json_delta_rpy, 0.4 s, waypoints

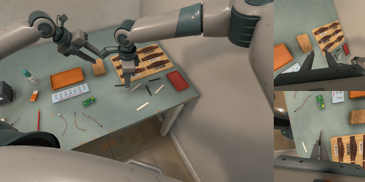R 494 186 81, -9 3 -100, 90 42 -7, 7. L 559 357 134, 37 -41 -83, 30 -80 52, 46. Camera 122 25 634, 52 16 -84, 29 -96 0

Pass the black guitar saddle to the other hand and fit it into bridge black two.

{"right": {"position": {"x": 67.9, "y": 17.1, "z": 69.9}, "rotation": {"roll": -0.7, "pitch": 7.8, "yaw": -25.5}, "grip": 0.00}, "left": {"position": {"x": 6.7, "y": -52.7, "z": 57.8}, "rotation": {"roll": -23.2, "pitch": -10.8, "yaw": 19.2}, "grip": 0.10}}
